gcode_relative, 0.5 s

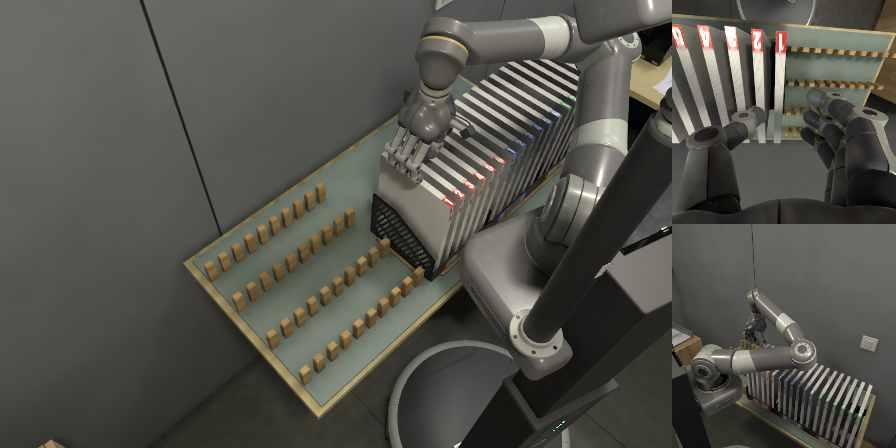R 374 133 387, -2 6 -100, -31 95 6, 53, tips 0 -39 176, 30 37 178, 0 37 178, -30 37 178. Base. Camera -269 612 1261, 53 -23 -82, -42 -91 -2

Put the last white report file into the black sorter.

G91 G1 X-12.8 Y-14.7 Z83.1 A0.0 B0.0 C0.0 S63.9
